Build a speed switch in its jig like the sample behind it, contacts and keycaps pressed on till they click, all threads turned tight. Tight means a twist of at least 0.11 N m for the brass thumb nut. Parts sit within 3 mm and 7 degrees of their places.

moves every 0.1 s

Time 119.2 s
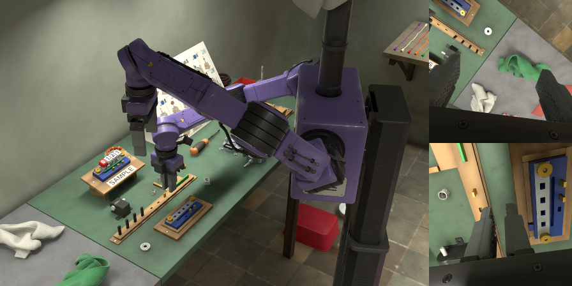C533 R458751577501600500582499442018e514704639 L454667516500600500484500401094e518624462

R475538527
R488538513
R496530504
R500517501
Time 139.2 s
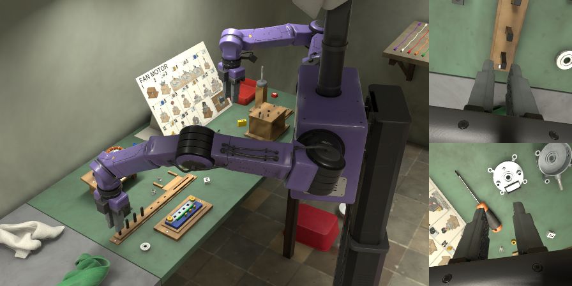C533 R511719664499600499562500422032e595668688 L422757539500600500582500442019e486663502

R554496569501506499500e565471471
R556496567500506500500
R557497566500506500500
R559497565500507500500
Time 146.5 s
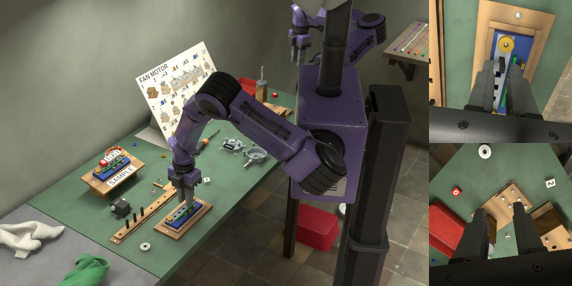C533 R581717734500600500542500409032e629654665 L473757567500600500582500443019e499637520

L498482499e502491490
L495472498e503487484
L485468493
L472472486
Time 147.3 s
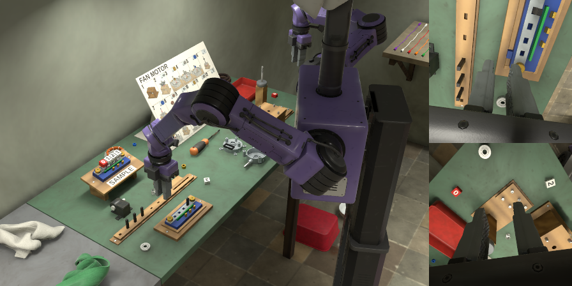C533 R581717734500600500542500409032e629654665 L453744558500600500582500443019e496637508

L431508467e478539484
L437515469
L450526475
L467535484
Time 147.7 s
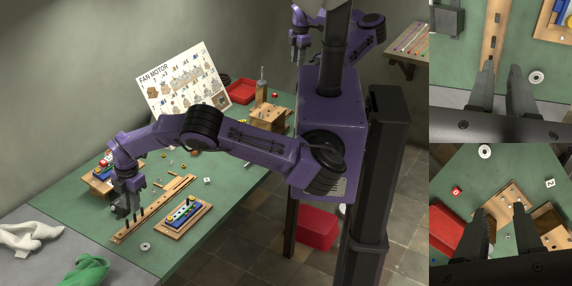C533 R581717733500600500542500409032e629655665 L432748547501600500582499443019e489651503

L482536492
L493530497
L498519500
L500510501
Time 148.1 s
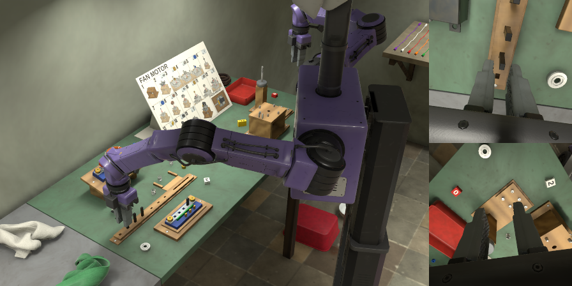C533 R581717734500600500542500409032e629655665 L427759545500600500582500443019e487660505

hold
hold
hold
L500500500500500500481
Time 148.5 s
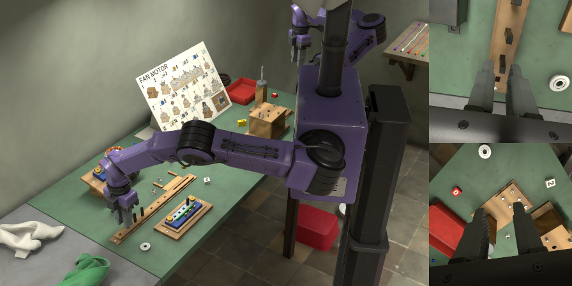C533 R581717734500600500542500409032e629655665 L427760545500600500582500443019e486661506

hold
hold
hold
L500498500
L500493500
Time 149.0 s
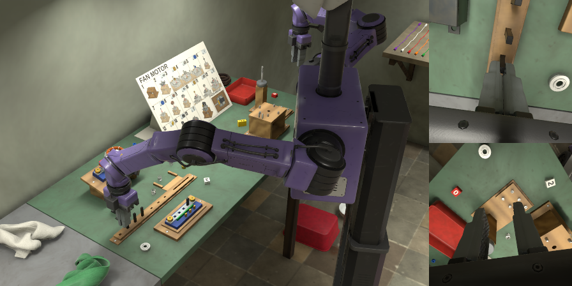C533 R581717734500600500542500409032e629655665 L427760545500600500582500443005e486661506

L501485500
L504471501
L510460504e507469491
L527456510
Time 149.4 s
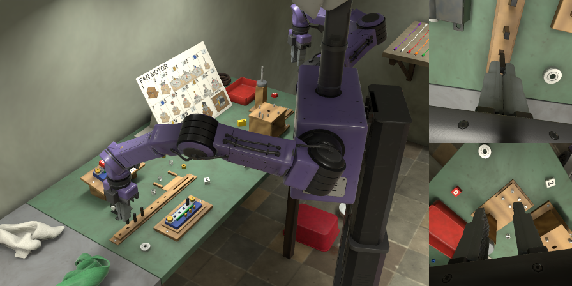C533 R581717734500600500542500409032e629654665 L428752546500600500582500443005e488654504

L545462518
L564474524
L574486528e524457508
L577496529e523465513
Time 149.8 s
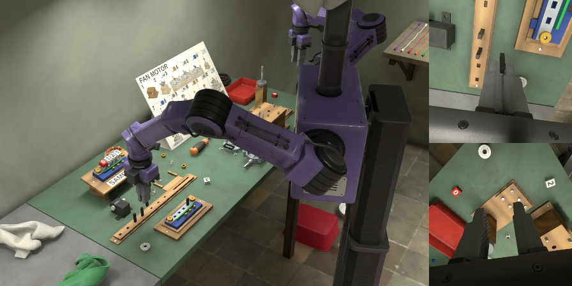C533 R581717733500600500542500409032e629654665 L446741553499600500582501443005e495638504

L573504528e520474518
L558517522500501499500
L541527515
L523531508
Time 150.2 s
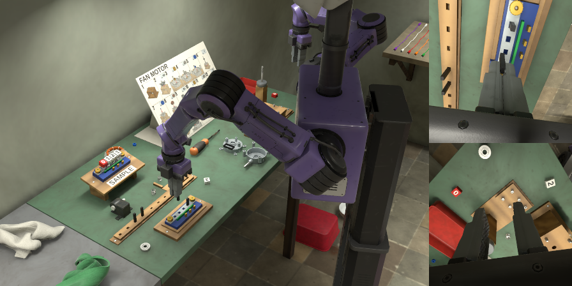C533 R581717734500600500542500409032e629654665 L467745561500600500582500442005e500632511

L510526503
L503516501
hold
hold
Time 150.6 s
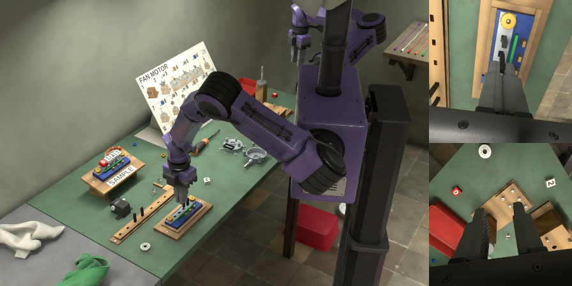C533 R581717734500600500542500409032e629654665 L470752562500600500582500442005e499635514

hold
hold
L499501499
L498502499500499500500
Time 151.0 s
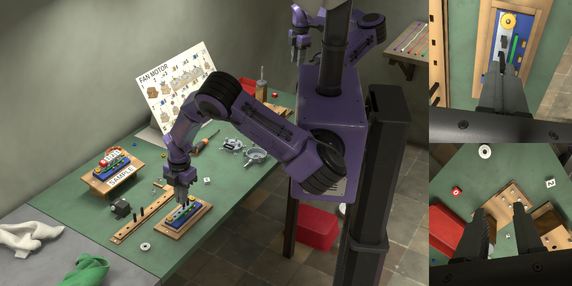C533 R581717734500600500542500409032e629654665 L470752562500600500582500442005e499635514

L498504499
L499506500
L500508500
L500508500
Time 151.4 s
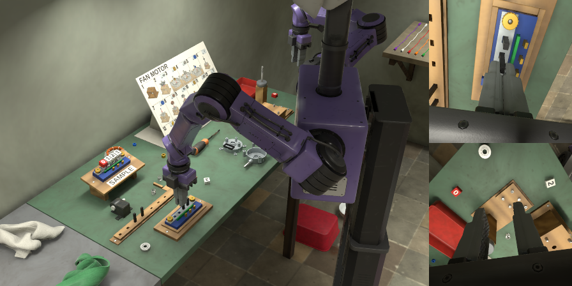C533 R581717734500600500542500409032e629654665 L469754562500600500582500443005e498636515

L500506500
hold
hold
hold
hold
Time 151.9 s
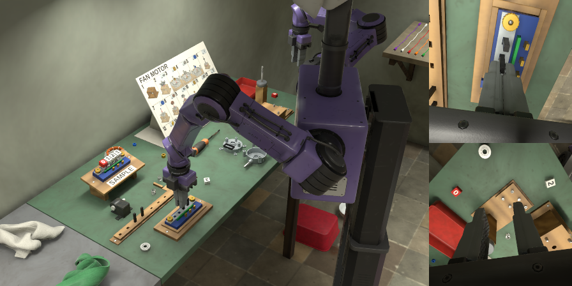C533 R581717734500600500542500409032e629654665 L469756562500600500582500443005e498637516

L500502500
L500504499
L500506499
L500506500
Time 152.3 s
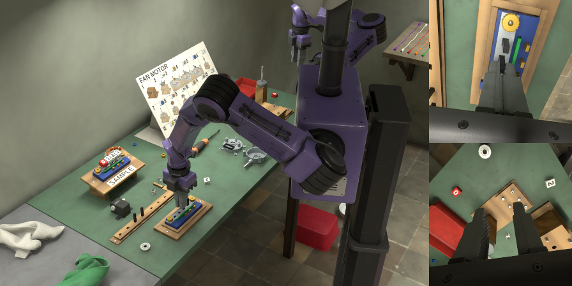C533 R581717734500600500542500409032e629654665 L469757562500600500582500443005e498637516

L500504500
hold
hold
L500500500500500500514
hold
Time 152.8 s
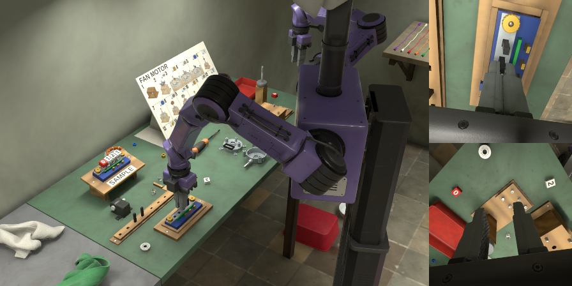C533 R581717734500600500542500409032e629654665 L469758562500600500582500443013e497638516

hold
hold
L500497500
L500491500
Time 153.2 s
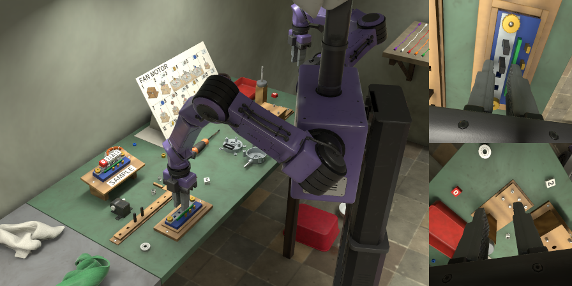C533 R581717734500600500542500409032e629654665 L469758562500600500582500443019e498638516

L498481499e503491490
L494471498e505486484
L483468495e502490480
L467472491e497498480
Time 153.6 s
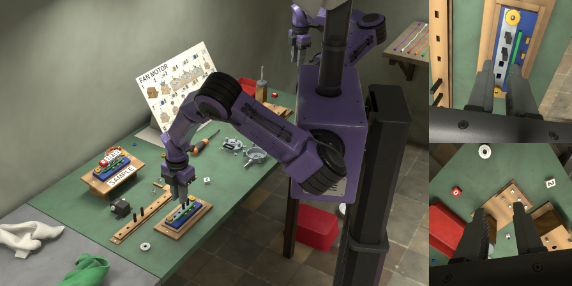C533 R581717734500600500542500409032e629655665 L467749561500600500582500443019e499634512

L450481487e488512482
L435492483e482524485
L429503481e478536490
L431514481e478543497
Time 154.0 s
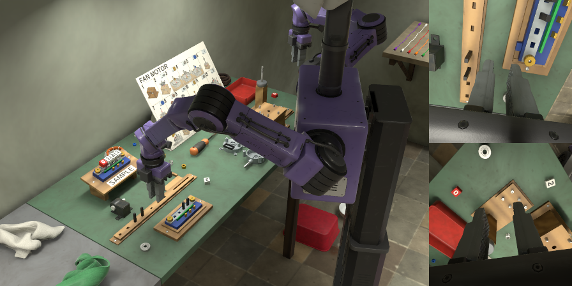C533 R581717734500600500542500409032e629654665 L448745557500600500582500443019e494640507

L444525485e480547501
L462534490
L480536495500501501500
L492531498
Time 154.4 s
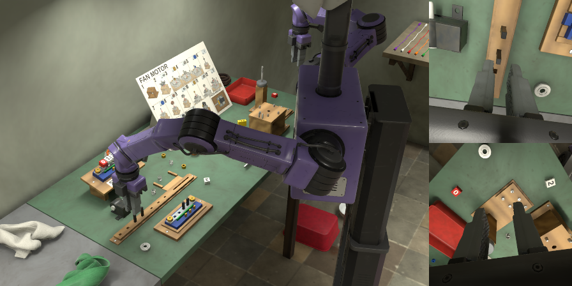C533 R581717733500600500542500409032e629654665 L433755552501600500582499443019e488655508

L498520500
L500510500
L500504500
L500501500
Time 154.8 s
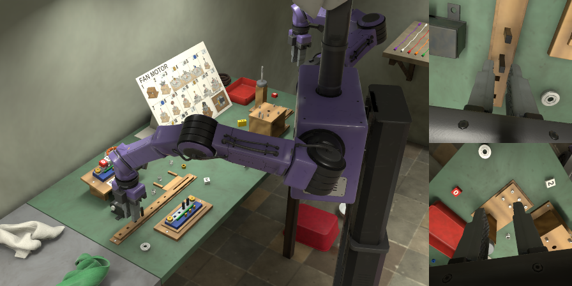C533 R581717734500600500542500409032e629654665 L432760552500600500582500442019e487659509

hold
hold
L500500500500500500481
hold
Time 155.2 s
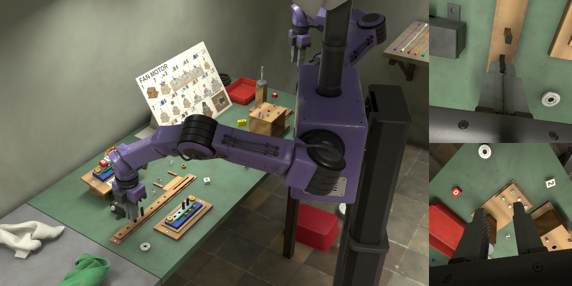C533 R581717734500600500542500409032e629654665 L432760552500600500582500442005e487659509

hold
hold
L500497500
L500491500
L502479500
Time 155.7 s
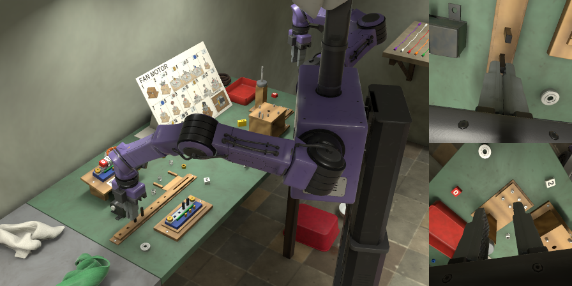C533 R581717734500600500542500409032e629654665 L432758552500600500582500442005e487658509

L505466501
L517459502
L534459505e515455489
L549467507e519454490
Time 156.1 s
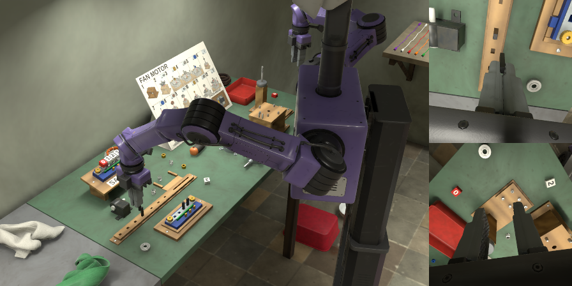C533 R581717734500600500542500409032e629654665 L439745553499600500582501442005e491647506

L556478508e520459494
L550488507e518469499
L539495506e513479501
L531500505e509486502
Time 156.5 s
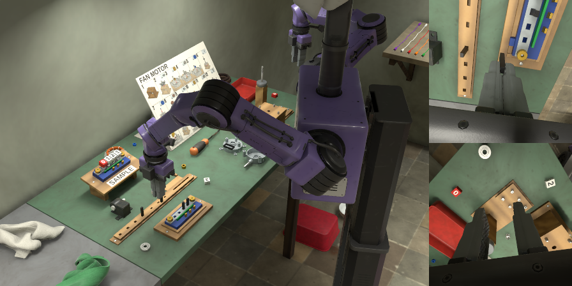C533 R581717734500600500542500409032e629655665 L455741556500600500582500442005e497635505

L530505505
L530513504
L528523504
L521528503500499500500
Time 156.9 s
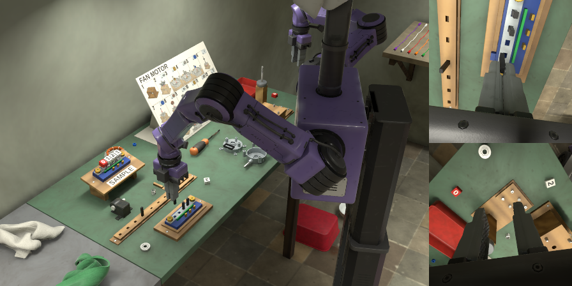C533 R581717734500600500542500409032e629654665 L463745557500600500582500442005e499632507

L512527502
L504520500
L501511500
hold
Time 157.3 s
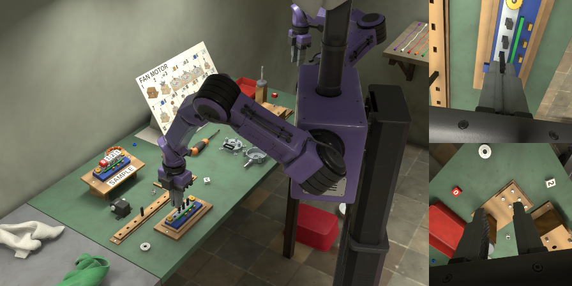C533 R581717734500600500542500409032e629654665 L466752558500600500582500443005e498635511

hold
hold
hold
L499500499
hold
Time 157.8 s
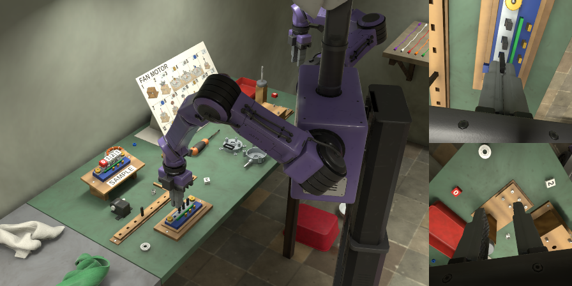C533 R581717734500600500542500409032e629654665 L467752558500600500582500443005e498635511

L499503498
L499506499
L500508499
L500508500
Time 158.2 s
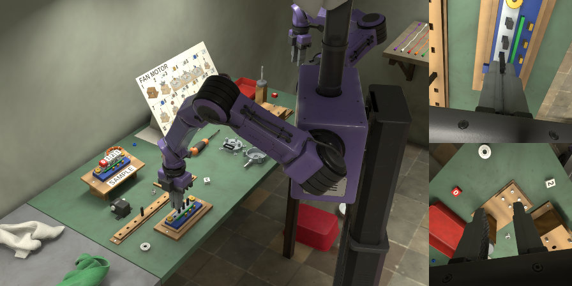C533 R581717734500600500542500409032e629654665 L466754557500600500582500443005e497636512

L500506500
Le497504498
hold
hold
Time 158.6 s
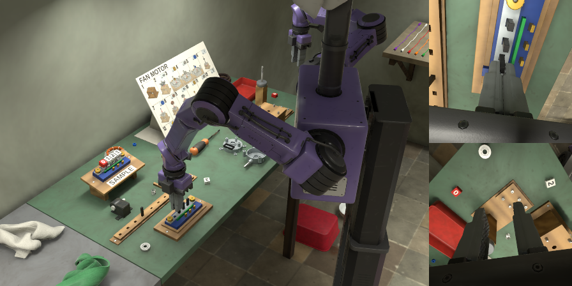C533 R581717734500600500542500409032e629654665 L466755557500600500582500443005e497637512

hold
hold
L500502500
L500504500
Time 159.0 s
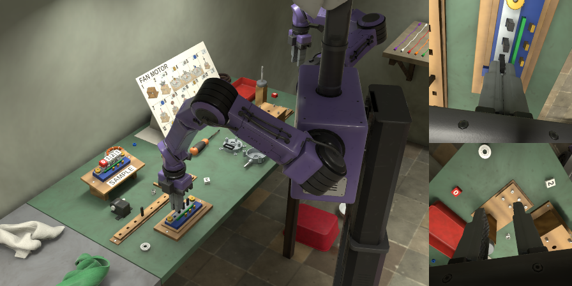C533 R581717734500600500542500409032e629654665 L466756557500600500582500443005e497637511

L500506500
L500506499
hold
hold
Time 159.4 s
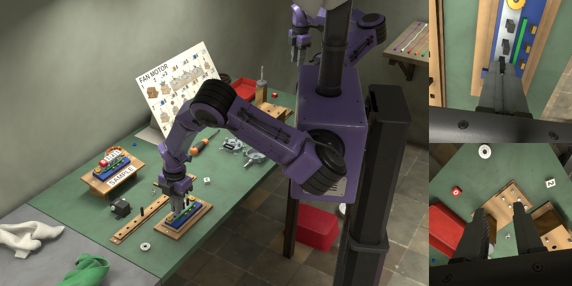C533 R581717734500600500542500409032e629654665 L466757557500600500582500443005e496638512

hold
hold
L500500500500500500514
hold
hold
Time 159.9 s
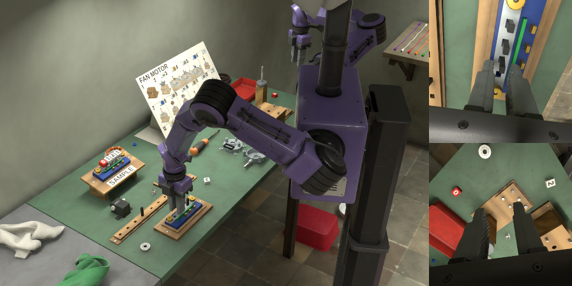C533 R581717734500600500542500409032e629654665 L466757557500600500582500443019e496638512

hold
R500500499500499500500 L500499500
R498500496500497500500 L500493500
R494500491500494500500 L499486500
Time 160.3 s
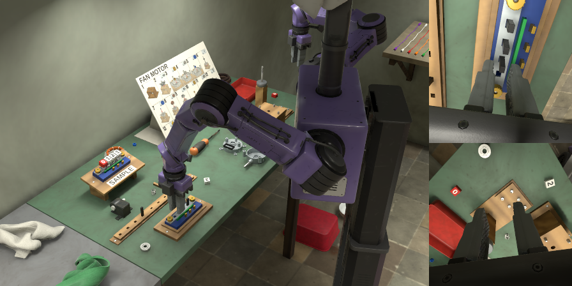C533 R581717733500600500543500410032e629654665 L466757557500600500582500443019e496638512

R488499482500487500500 L494474500
R481499474500480500500 L485467500
R471501466500471500500 L465469502
R461503462500463500500e499496499 L447478503e487518491
